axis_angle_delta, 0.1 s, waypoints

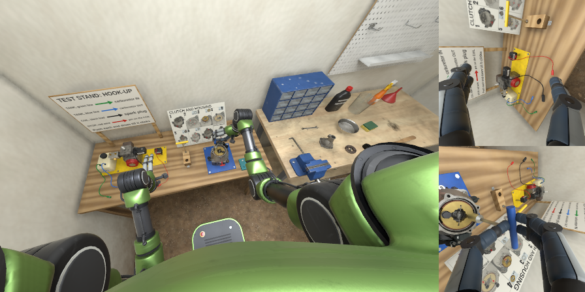R 597 -98 1104, 12 80 -59, 8 59 81, 7, tips 0 -11 144, 12 13 146, -12 13 147. L 446 247 1147, 76 5 -64, -64 -4 -76, 126, tips 0 75 145, 12 -74 147, -12 -74 147. Base. Head -12 58. Camera 100 -15 1834, 52 -11 -85, -21 -98 0

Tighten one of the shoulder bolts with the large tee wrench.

right position: 0.3 1.1 -0.2; rotation: 0.01 0.01 -1.00 47.3; gripper: 0.0; thumb: 0.0 2.3 -1.3; index: 0.0 -2.2 -1.0; middle: 0.0 -2.3 -1.1
left position: 0.1 0.1 0.0
base: 0.0 0.0 0.0
head: -0.4 0.0
